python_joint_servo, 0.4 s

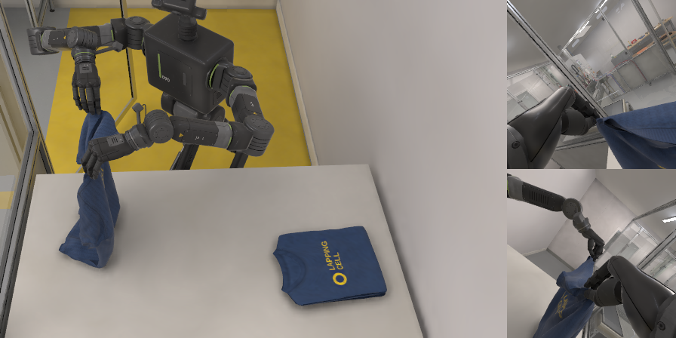R joints 97 35 -60 113 70 -62 37, 450 16 1311, 36 38 -85, 57 63 52, 0, tips 13 38 125, 21 52 126, 4 55 126, -11 44 120, -28 49 109. L joints 108 46 -82 84 89 -43 10, 624 166 1311, 45 -28 -85, -71 46 -53, 0, tips 13 -48 123, 22 -50 126, 5 -50 125, -13 -47 122, -28 -49 109. Torso joints 351. Base. Camera 1223 996 2465, -57 -31 -76, -56 83 8
right.servo_j([1.690, 0.605, -1.039, 1.975, 1.221, -1.076, 0.647])
right.gripper.move(0.000)
right.move_thumb(0.013, 0.038, 0.125)
right.move_index(0.021, 0.052, 0.126)
right.move_middle(0.004, 0.055, 0.126)
right.move_ring(-0.011, 0.044, 0.120)
right.move_little(-0.028, 0.049, 0.109)
left.servo_j([1.880, 0.808, -1.425, 1.461, 1.560, -0.754, 0.180])
left.gripper.move(0.000)
left.move_thumb(0.013, -0.048, 0.123)
left.move_index(0.022, -0.050, 0.126)
left.move_middle(0.005, -0.050, 0.125)
left.move_ring(-0.013, -0.047, 0.122)
left.move_little(-0.028, -0.049, 0.109)
torso.move(0.351)
base.move(0.000, 0.000, 0.000)

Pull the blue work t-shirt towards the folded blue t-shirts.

right.servo_j([1.663, 0.557, -1.103, 2.041, 1.164, -1.077, 0.718])
right.move_thumb(0.019, 0.075, 0.107)
right.move_index(0.018, 0.030, 0.116)
right.move_middle(0.005, 0.045, 0.121)
right.move_ring(-0.011, 0.043, 0.120)
right.move_little(-0.028, 0.050, 0.109)
left.servo_j([1.821, 0.919, -1.414, 1.557, 1.614, -0.771, 0.109])
left.move_thumb(0.020, -0.075, 0.107)
left.move_index(0.018, -0.030, 0.116)
left.move_middle(0.005, -0.041, 0.120)
left.move_ring(-0.013, -0.046, 0.122)
left.move_little(-0.028, -0.048, 0.109)
